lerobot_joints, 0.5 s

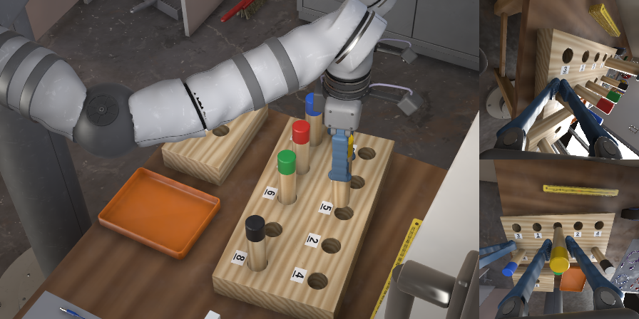R joints 72 18 -60 61 107 -125 79, 669 -163 177, 0 0 -100, 0 -100 0, 28. L joints 57 13 -53 47 117 -91 37, 641 17 65, -9 -66 -74, -10 -74 67, 0. Camera 749 -983 1073, -19 65 -73, 97 23 -5
{"right_j1.pos": 71.5, "right_j2.pos": 18.2, "right_j3.pos": -60.4, "right_j4.pos": 60.6, "right_j5.pos": 106.6, "right_j6.pos": -125.4, "right_j7.pos": 79.5, "right_grip.pos": 23, "left_j1.pos": 57.1, "left_j2.pos": 13.0, "left_j3.pos": -53.5, "left_j4.pos": 46.9, "left_j5.pos": 116.5, "left_j6.pos": -90.6, "left_j7.pos": 36.7, "left_grip.pos": 0}

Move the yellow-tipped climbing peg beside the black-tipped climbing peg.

{"right_j1.pos": 67.1, "right_j2.pos": 34.6, "right_j3.pos": -61.9, "right_j4.pos": 88.3, "right_j5.pos": 117.5, "right_j6.pos": -130.0, "right_j7.pos": 94.0, "right_grip.pos": 0, "left_j1.pos": 56.9, "left_j2.pos": 12.6, "left_j3.pos": -53.5, "left_j4.pos": 46.1, "left_j5.pos": 116.3, "left_j6.pos": -90.4, "left_j7.pos": 36.0, "left_grip.pos": 0}
